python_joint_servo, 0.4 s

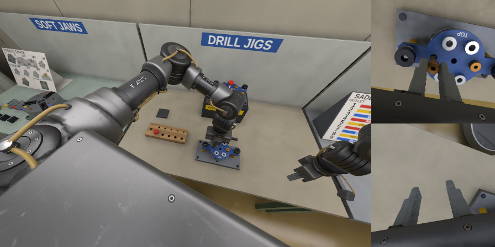R joints 98 45 -115 119 -70 -5 115, 441 -310 170, 0 0 -100, -73 68 -1, 40. L joints 89 4 -112 100 -68 -5 18, 447 39 124, 0 -1 -100, 22 -98 1, 18. Torso joints 828. Base. Head 28 54. Camera 115 34 714, 52 28 -81, 47 -88 0
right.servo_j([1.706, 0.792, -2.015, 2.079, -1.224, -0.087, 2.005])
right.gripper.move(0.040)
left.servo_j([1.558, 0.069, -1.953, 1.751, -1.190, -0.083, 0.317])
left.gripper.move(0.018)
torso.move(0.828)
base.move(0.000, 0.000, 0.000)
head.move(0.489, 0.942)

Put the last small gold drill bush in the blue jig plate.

left.servo_j([1.539, 0.064, -1.964, 1.734, -1.179, -0.098, 0.305])
left.gripper.move(0.001)
